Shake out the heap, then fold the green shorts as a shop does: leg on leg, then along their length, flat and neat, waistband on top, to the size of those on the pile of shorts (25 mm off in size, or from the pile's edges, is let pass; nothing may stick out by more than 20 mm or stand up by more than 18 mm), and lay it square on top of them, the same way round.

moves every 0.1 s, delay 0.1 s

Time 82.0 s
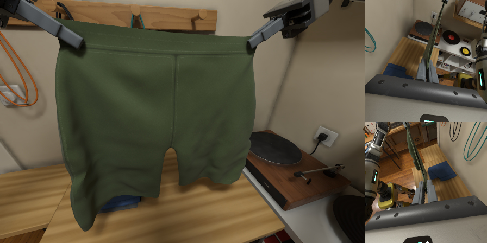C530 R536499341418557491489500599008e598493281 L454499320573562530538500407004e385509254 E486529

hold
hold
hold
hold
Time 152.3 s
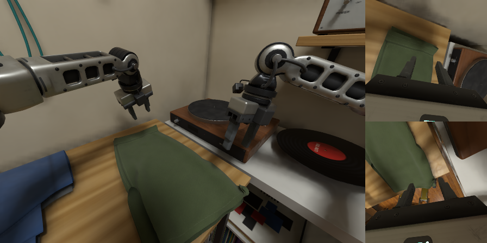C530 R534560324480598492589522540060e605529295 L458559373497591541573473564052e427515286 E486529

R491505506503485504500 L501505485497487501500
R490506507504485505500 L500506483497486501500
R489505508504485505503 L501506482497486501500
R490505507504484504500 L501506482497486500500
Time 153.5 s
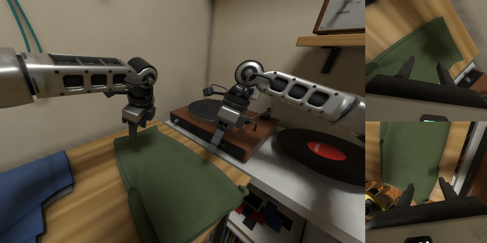C530 R521567333467594489537523590063e598535301 L459566350474594521524485596057e427509284 E486529

R490506507504485504500 L502506481496486500505
R490505507504484505500 L502506482497486500500
R490505506504484505500 L502506482497486501500
R490506506504484504500 L502506481497486501500
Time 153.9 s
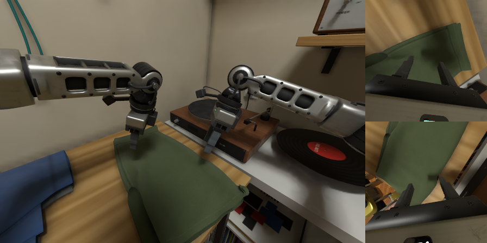C530 R517569336464592487513519597066e595537304 L460569342470595511503489599062e427509284 E486529

R490506507504484504500e491502506 L502506481497487501503
R489506507504485504500e492501505 L502506481497487501500
R490505507504485505503 L503506482497486501500
R490505507504484505500 L503506481497486500500
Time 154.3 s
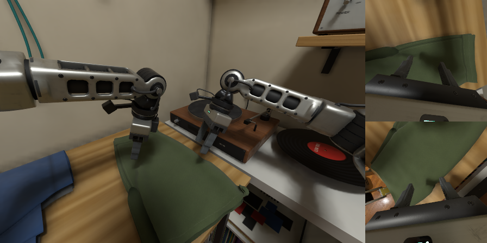C530 R512572339462591484489513599066e591538307 L461572334468595501483493598065e428509284 E486529

R490506507504484504500 L503506481497486500503
R490506506504484504500 L503506481497486501500
R490506506504485504500 L503506482496487501500
R491507506504485504500 L503507483496487501500
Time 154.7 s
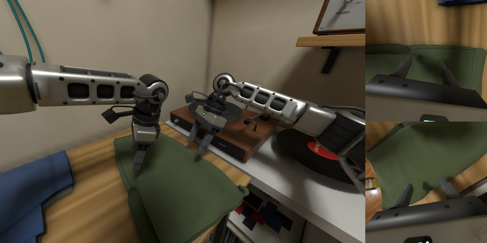C530 R508574342460589479465506593069e586540309 L463574326468594490463497593068e427509284 E486529

R492509505504485504500 L502510485497487500500e503496499
R495514504502491503500 L502514489499492500500e506492498
R497518503501497501500 L501517494500497500503e507494499
R499519501 L501519497e507499501
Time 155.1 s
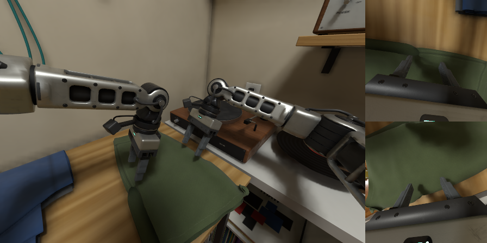C530 R505579344460588476449500586069e581543311 L463579320469593482449500586068e428508284 E486529

R499517500500500500500 L500518500e506501502
R500515500 L500515500
R500512500 L500512500
R500509500 L500509500
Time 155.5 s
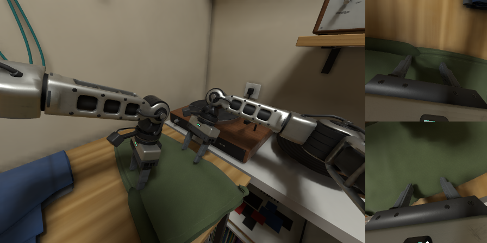C530 R505586344460588476449500586069e581546311 L463586320469593482449500586071e431508284 E486529

R501506500 L500506500500500500497
R500503500 L500504500
hold
hold
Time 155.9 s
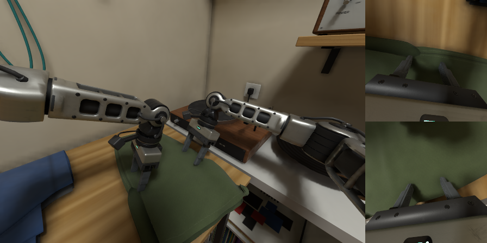C530 R505588344460588476449500586069e581547311 L464588320469593482449500586068e431510285 E486529

hold
hold
L500500500500500500503
L500500500500500500503
hold
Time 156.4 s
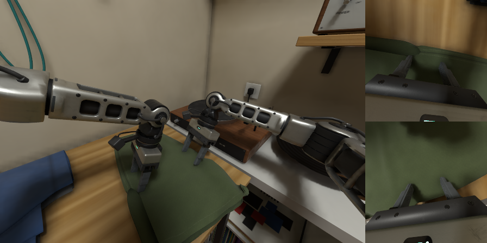C530 R505588344460588476449500586069e581547311 L464589320469593482449500586070e431510285 E486529

L500500500500500500497
hold
R500501500 L500501500
R500502500 L500502500
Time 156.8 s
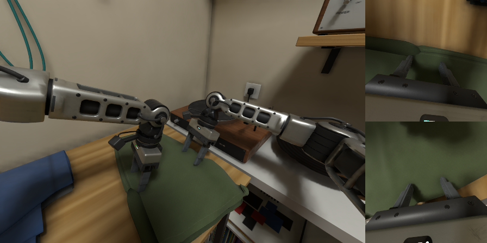C530 R505588344460588476449500586069e581547311 L464589320469593482449500586067e431510285 E486529

R500503500 L500503500e503498500
L500503500
R500502500 L500502500500500500503
hold
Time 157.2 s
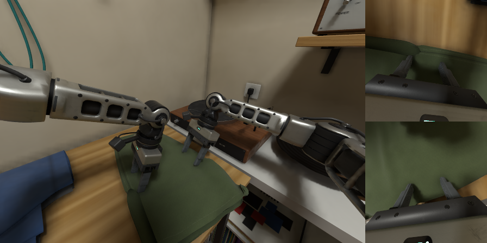C530 R505589344460588476449500586069e581547311 L464589320469593482449500586067e432509285 E486529

hold
hold
hold
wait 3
R500502500500500500493 L500502500500500500492
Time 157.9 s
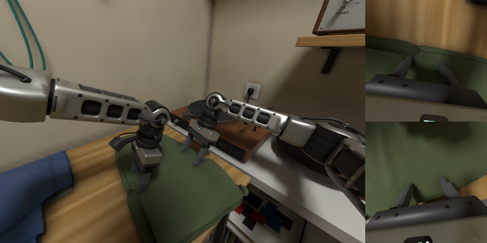C530 R505589344460588476449500586069e581547311 L464589320469593482449500586070e432509285 E486529

hold
hold
hold
R500502500500500500493 L500502500500500500493
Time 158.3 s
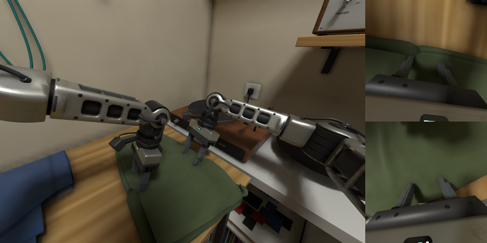C530 R505589344460588476449500586062e581548311 L464589320469593482449500586062e432509285 E486529

hold
hold
hold
R500502500500500500492 L499502500500500500492
hold
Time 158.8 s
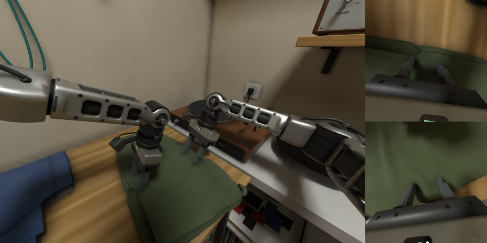C530 R505589344459588476449500586056e582548311 L464589320469593482449500586056e432509285 E486529

hold
hold
R500502500499500499493 L500502500500500500493
hold
hold
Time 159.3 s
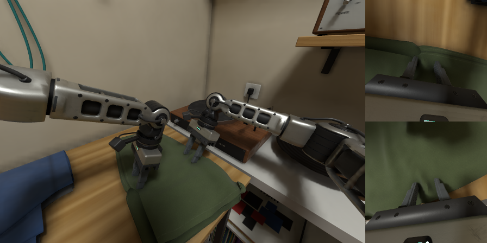C530 R505589344460588476449500586042e581548311 L464589320469593482449500586042e432509285 E486529

hold
R500502500500500500492 L500502501500500500492
hold
hold
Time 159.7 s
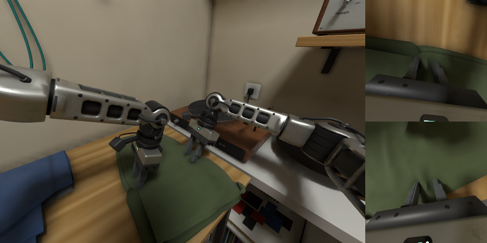C530 R505589344460588476449500586034e581548311 L464589320469593482449500586034e432509285 E486529

hold
R500502500500500500493 L500502500500500500492
hold
hold
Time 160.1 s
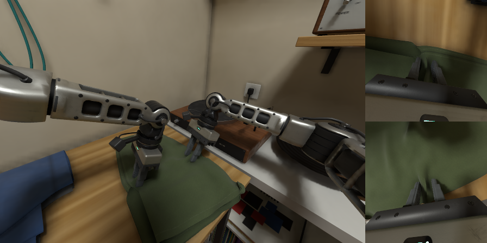C530 R505589344460588476449500586028e581548311 L464589320469593482449500586027e432509285 E486529

hold
R500502500500501500492 L500502500500500500493
hold
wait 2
R501502500500500499492 L500502500500501500490
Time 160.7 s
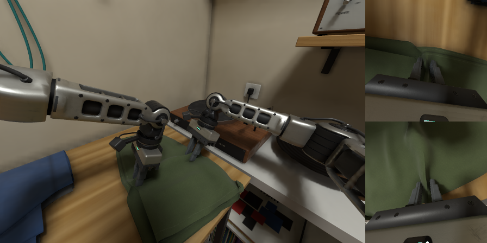C530 R505589344459588476449500586021e582548311 L464589320469593482449500586021e432509285 E486529

L500502500500501500490
hold
hold
R500503501500500500494 L499502500500500499494
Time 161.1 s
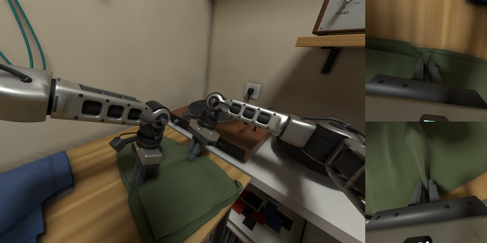C530 R505589344460588476449500586014e582548311 L464589320469593482449500586014e432509285 E486529

hold
L500502500500500500500
hold
R500502500500500500495
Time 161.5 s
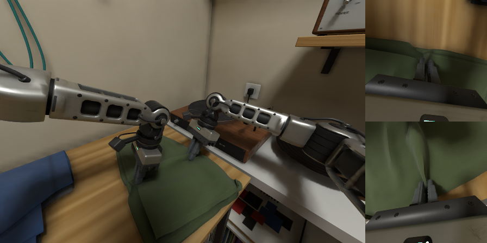C530 R505589344459588476449500586009e582548311 L464589320469593482449500586008e432509285 E486529

R500502500500500500495
hold
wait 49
R500499500 L500499500
R500496500 L500495500
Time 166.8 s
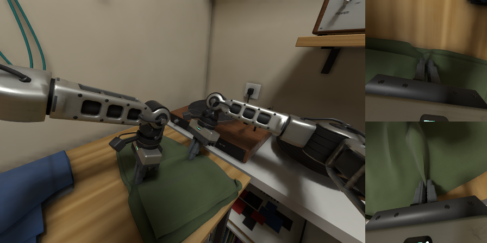C530 R505589344459588476449500586007e582548311 L464589320469593482449500586008e432509285 E486529

R500491501 L500491500
R500486500 L500487500
R500484500 L500485500
R500485500 L500484500
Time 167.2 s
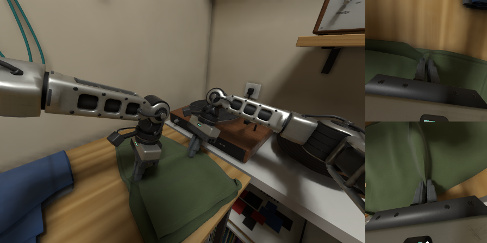C530 R505584344460588476449500586007e582546311 L464585320469593482449500586008e431507284 E486529

R500485501 L500485500
R500485500 L499485500
R500485500 L500485500
R500485500 L500486500
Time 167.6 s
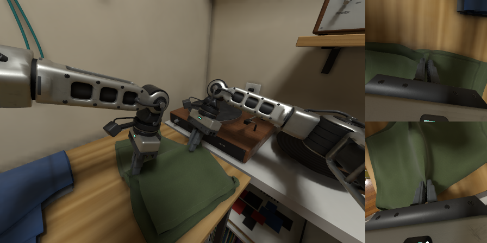C530 R505578344459588476449500586007e581543311 L463578320469593482449500586008e431504282 E486529

R500488500 L500488500
R500492500 L500491500
R500496500
hold
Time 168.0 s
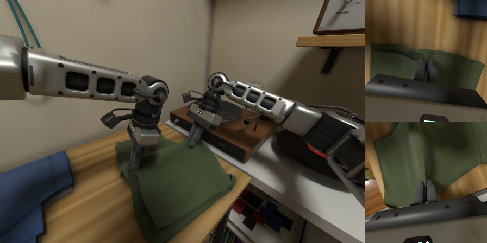C530 R505573344459588476449500586007e581541312 L464574320469593482449500586008e431502281 E486529

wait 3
R500494500 L499494500
R500488499 L499488499
R499483498500501500500 L498483499500501500500
R499481498 L498481499
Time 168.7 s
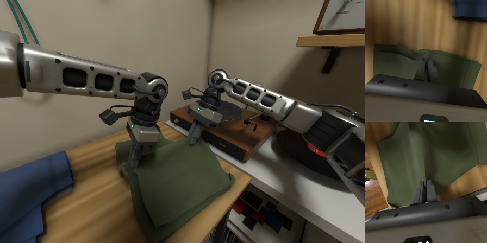C530 R505571344460588476449500586007e580540312 L463571320469593482449500586008e431501281 E486529

R499479498500501500500 L498479499
R499479498 L498478499500501500500
R498478498500501500500 L498478499
R498478498 L498478499500501500500e503487492
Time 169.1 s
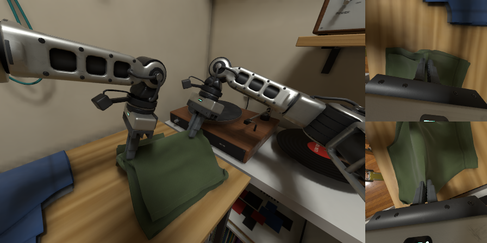C530 R504562343459588477450500587007e579537312 L462562319469593483450500587008e430497278 E486529

R498478497500501500500 L497478499e506484490
R499478497 L498478499500501500500e505487491
R499478497500501500500 L497478499
R498478496499502500500 L497478499500502500500
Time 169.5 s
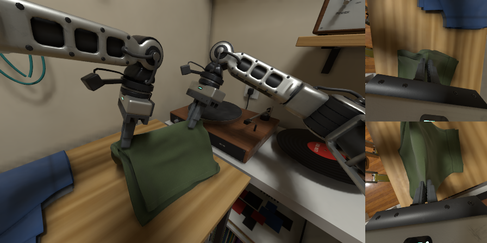C530 R503553342459588478451500587007e578532313 L461553319469594483452500588008e431491275 E486529

R497478494500503500500 L495478498500503501500e502488490
R496479493500504500500 L493479498501504501500e503485487
R495479490500505500500 L492479498502505500500e499486487
R495479489500506500500 L491479498502506500500
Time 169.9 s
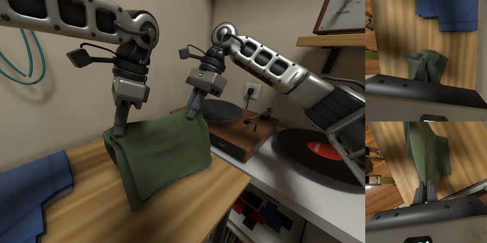C530 R502543340458588479455500589007e577528313 L459543318468593485455499589008e432486270 E486529

R495479488500507500500 L490479498502507501500
R495480488500507500500e501486497 L490480498502507501500
R494480488500506500500 L491480497501506500500
R494479488500506500500 L491479497502506500500
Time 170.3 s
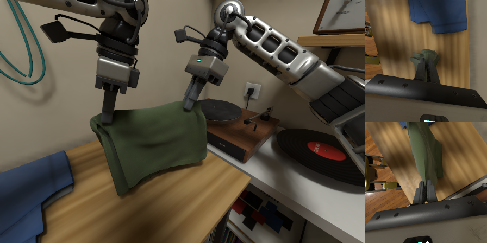C530 R500534335456588483464500593007e577523312 L455534318466594491464496593007e429482265 E486529

R494480488500506500500 L490480499502506501500
R494482488500507500500 L490482499502506501500
R494485489499508500500 L491485501502508501500
R494487489500509501500 L491487502503509501500
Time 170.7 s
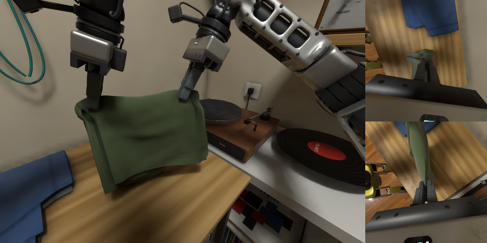C530 R497526329455589488473500596007e576517311 L451526317465594497473493596007e426480261 E486529

R493489488500510501500 L491489504503509501500
R493490488500510500500 L491490505503510501500
R493491489500509500500 L491491504502510501500
R494491489500509500500 L491491504502510501500
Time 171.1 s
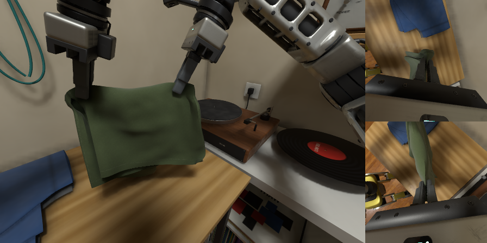C530 R494521324453588494487500599007e576514310 L447521318464593506487489599007e423478258 E486529

R494491489500510501500 L492491505503510501500
R493491489500510501500 L492491505503509501500
R492492489500510500500 L493492505503509501500
R492493490500510500500 L493493506503510501500
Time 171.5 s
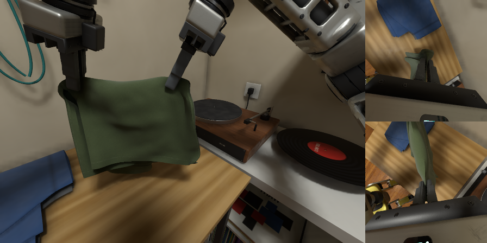C530 R491517320452588501501500600007e576510309 L444517320465592514502485599007e420478256 E486529

R492494491500510500500 L494494507503510501500
R492495491500510500500 L495495507503509500500
R492495491500510501500 L495495507503509500500
R492495491500510501500 L495495507503510501500
